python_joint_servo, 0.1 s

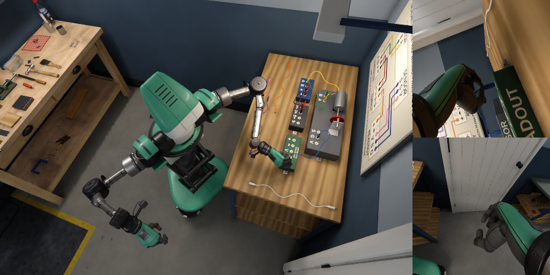R joints 117 103 -74 115 105 -80 28, 411 -395 232, 0 35 -94, 100 -8 -3, 10, tips 18 29 107, 17 65 108, 6 44 74, -10 40 66, -22 39 59. L joints 108 70 -114 126 1 -71 28, 576 328 81, 53 77 -35, -84 55 -6, 0, tips 16 -38 106, 19 -54 108, 6 -45 63, -11 -43 56, -22 -41 51. Torso joints 183. Base. Camera 756 -288 1347, -43 27 -86, 69 72 -11
right.servo_j([2.050, 1.793, -1.289, 2.011, 1.834, -1.401, 0.485])
right.gripper.move(0.010)
right.move_thumb(0.018, 0.029, 0.107)
right.move_index(0.017, 0.065, 0.108)
right.move_middle(0.006, 0.044, 0.074)
right.move_ring(-0.010, 0.040, 0.066)
right.move_little(-0.022, 0.039, 0.059)
left.servo_j([1.893, 1.225, -1.995, 2.198, 0.017, -1.238, 0.483])
left.gripper.move(0.000)
left.move_thumb(0.016, -0.038, 0.106)
left.move_index(0.019, -0.054, 0.108)
left.move_middle(0.006, -0.045, 0.063)
left.move_ring(-0.011, -0.043, 0.056)
left.move_little(-0.022, -0.041, 0.051)
torso.move(0.183)
base.move(0.000, 0.000, 0.000)

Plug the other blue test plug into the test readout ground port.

right.servo_j([2.050, 1.779, -1.285, 2.004, 1.830, -1.405, 0.492])
right.move_index(0.017, 0.064, 0.108)
right.move_little(-0.021, 0.039, 0.059)
left.servo_j([1.881, 1.217, -2.006, 2.188, 0.032, -1.227, 0.483])
left.move_thumb(0.019, -0.049, 0.100)
left.move_index(0.021, -0.043, 0.102)
left.move_little(-0.021, -0.041, 0.051)
torso.move(0.182)
